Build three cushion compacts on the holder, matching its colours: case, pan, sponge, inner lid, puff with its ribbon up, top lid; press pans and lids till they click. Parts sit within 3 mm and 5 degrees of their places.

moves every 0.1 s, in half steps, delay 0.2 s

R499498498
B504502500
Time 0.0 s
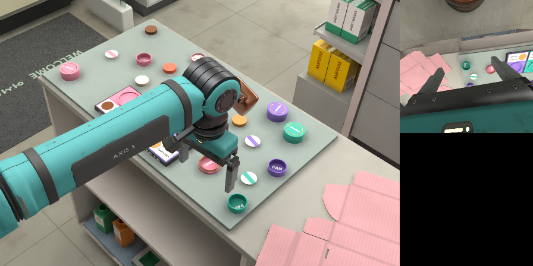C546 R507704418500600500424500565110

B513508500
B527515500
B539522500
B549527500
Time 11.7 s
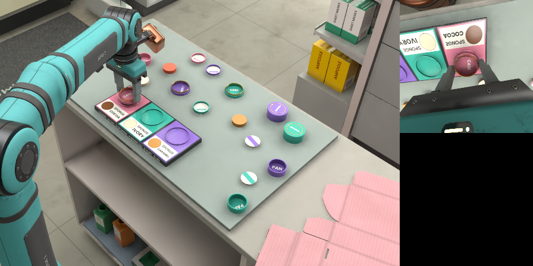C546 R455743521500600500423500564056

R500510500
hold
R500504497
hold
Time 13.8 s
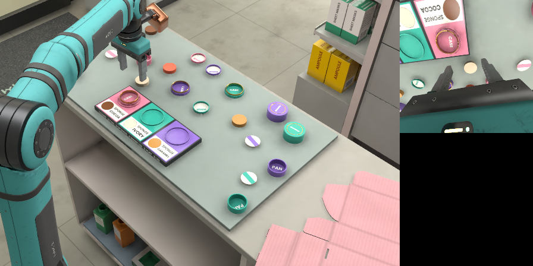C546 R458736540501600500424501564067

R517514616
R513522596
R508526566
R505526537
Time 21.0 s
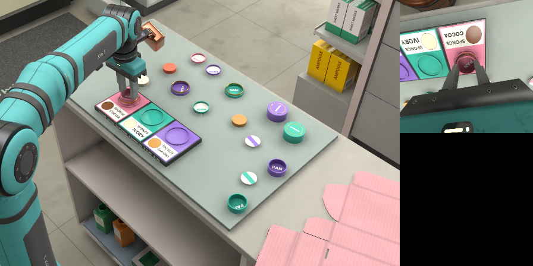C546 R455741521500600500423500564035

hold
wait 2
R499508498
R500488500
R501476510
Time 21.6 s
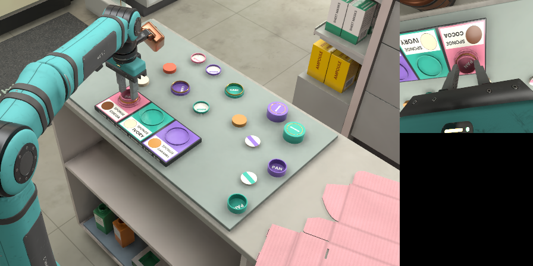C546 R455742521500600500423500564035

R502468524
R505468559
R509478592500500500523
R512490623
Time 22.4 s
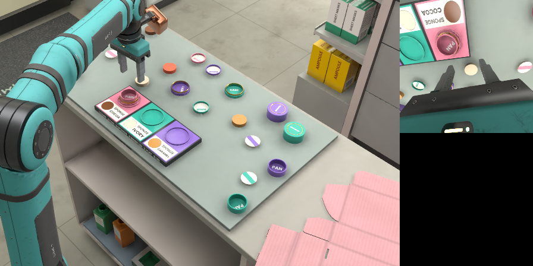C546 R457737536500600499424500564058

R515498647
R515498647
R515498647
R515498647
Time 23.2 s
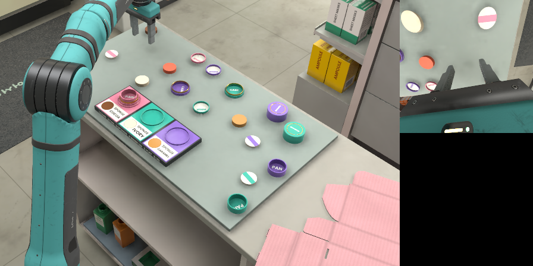C546 R462737582500600499423501564058

R511524603
R508530569
R505530540
R503520516
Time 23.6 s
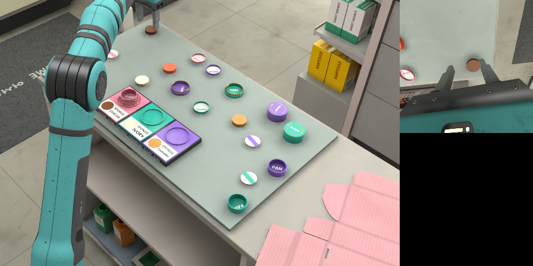C546 R464740606500600499423501564058

hold
R500502500
hold
hold
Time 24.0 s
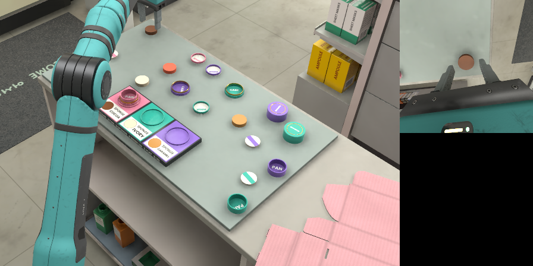C546 R465744611500600499423500564058

R502508499
R503518497
R503524497
R502524499
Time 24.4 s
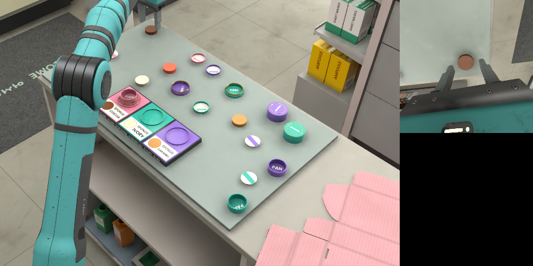C546 R465745611500600500423500564058

hold
hold
R500500497
R500498497502500499478
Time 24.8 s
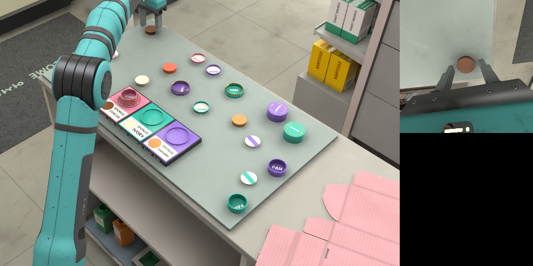C546 R465749612500600499423500564058

hold
hold
hold
R500494497
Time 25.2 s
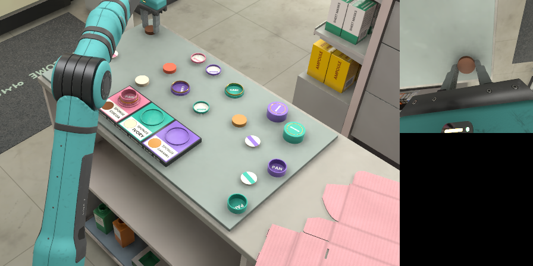C546 R465749611500600500423500564039

R500476494
R499454490
R496428464
R493414433
R489424397
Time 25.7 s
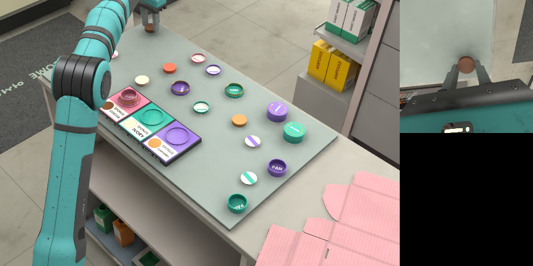C546 R465747611501600500423501564038

R487442370
R484468354
R484484344
R484492341
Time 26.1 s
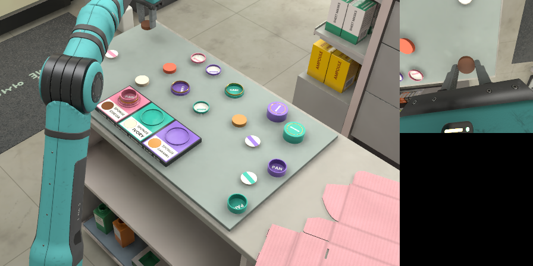C546 R464735599501600500423500564038

R484494341
R484496341
R483496342
R481496341
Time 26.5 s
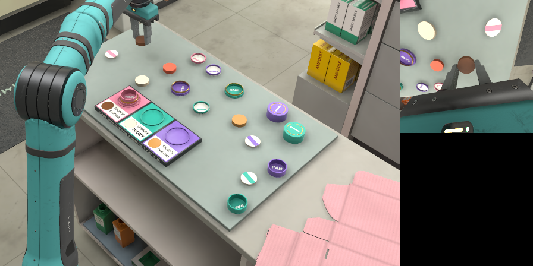C546 R461734572501600500424500564038

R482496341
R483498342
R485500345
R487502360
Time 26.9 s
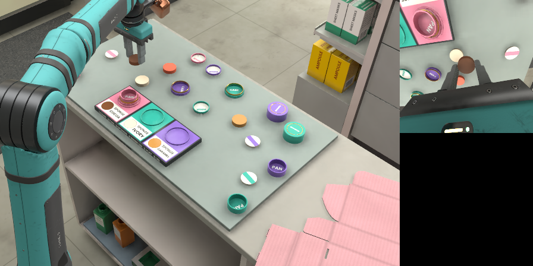C546 R458734551501600500423500564038

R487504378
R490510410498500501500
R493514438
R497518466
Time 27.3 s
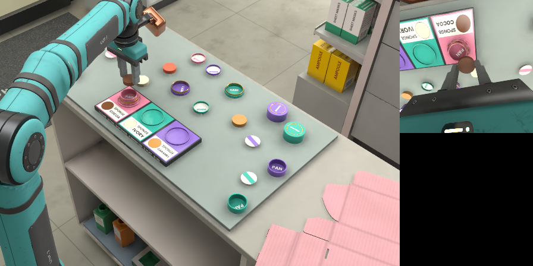C546 R456734527501600501423500564038

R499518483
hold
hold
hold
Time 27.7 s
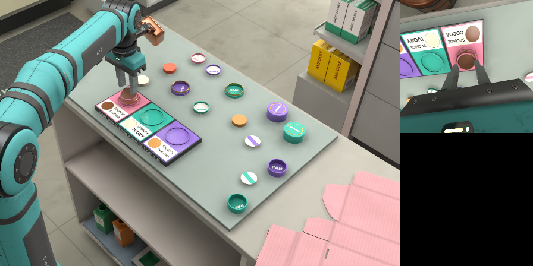C546 R455737521500600500424500564036

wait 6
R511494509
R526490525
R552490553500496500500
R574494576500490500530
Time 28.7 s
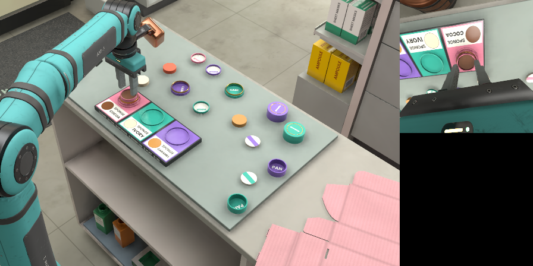C546 R455738521500600500424500564036

R591496596500486500500
R600498607500484500500
R604498609502484499500
R606498611502484499500
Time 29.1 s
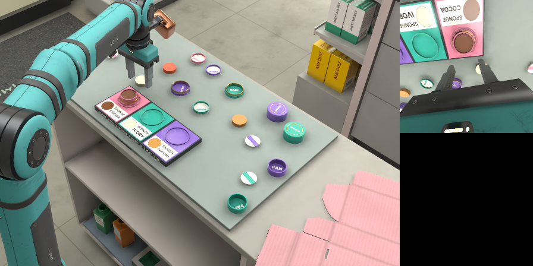C546 R465737531500600500421500562066

R606498611502484499500
R607498611502484499500
R607504609500484500500
R603508606500484500500
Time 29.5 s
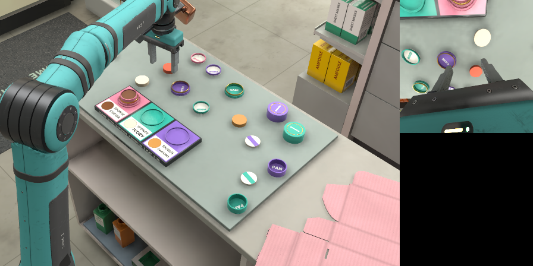C546 R481737549500600500416500554066

R591520595502484499500
R576530579502484499500
R551536552
R531534529
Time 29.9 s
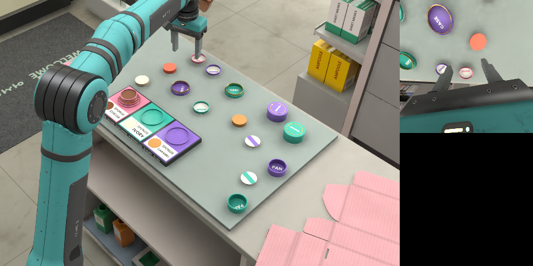C546 R497738566500600499412500547066

R514524511
R505512502
hold
hold
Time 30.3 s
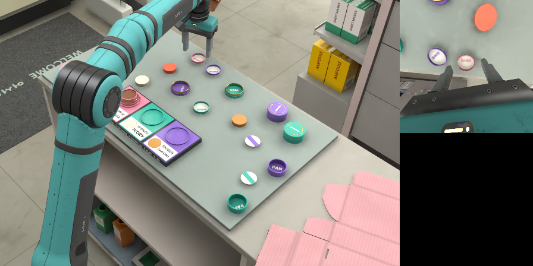C546 R504744573500600500410500543066

hold
R503510501
R505520502
R505528502
R504526500
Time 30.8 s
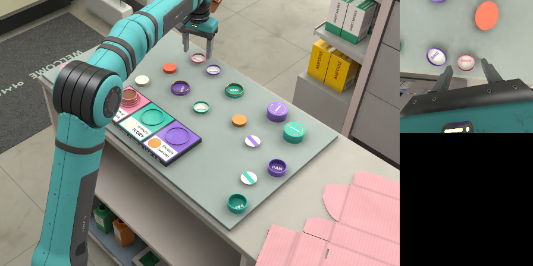C546 R504745573500600500410500543066

R501518497
hold
hold
hold
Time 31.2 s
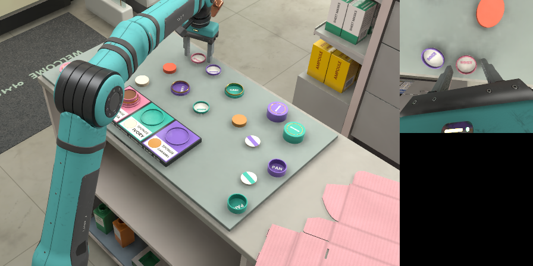C546 R505749574500600500410500543066

R501496497500500500476
hold
hold
hold
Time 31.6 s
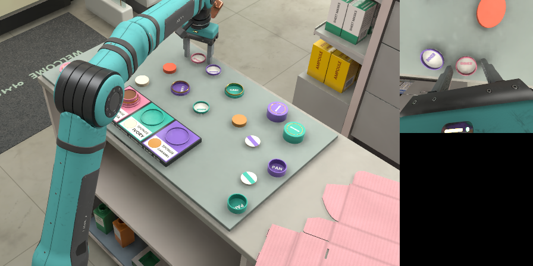C546 R505750574500600500410500543063

R499494498
R499478498500500500495
R497458493
R483434477500504500500
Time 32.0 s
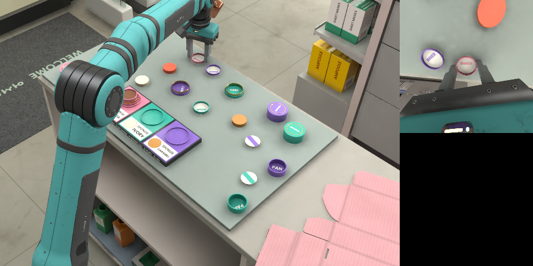C546 R505750574500600500410500543046

R463418458500508500500
R439424432500512500500
R419440413500512500500
R408464399500514500500
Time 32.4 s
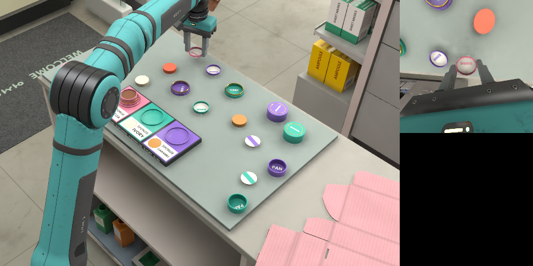C546 R502741571500600500411500545046

R402480393500514500500
R401492390500514500500
R399496390501514502500
R399496391501514502500
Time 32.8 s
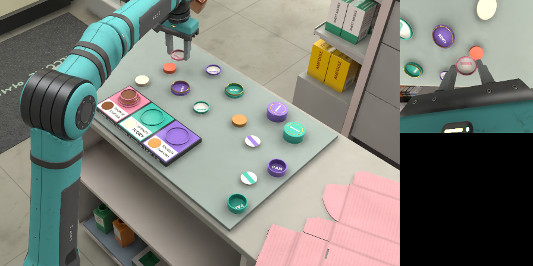C546 R488735556501600500414501551046

R400496390501514502500
R401498390500514500500
R403500394498514501500
R413502402498514501500
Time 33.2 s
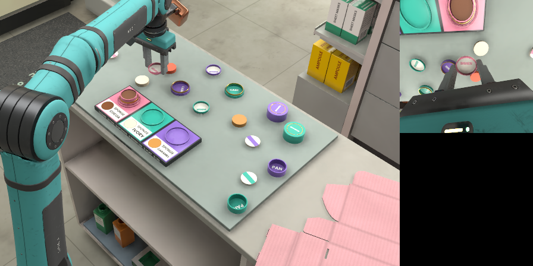C546 R472735539500600501418500558046

R426506418498512501500
R446510440
R465514459
R481518477500502500500
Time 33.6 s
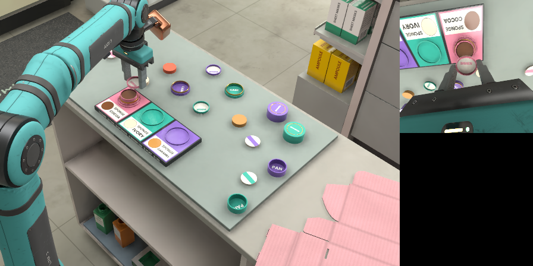C546 R459736525500600500423500563046

R491516489
R496512495
hold
hold
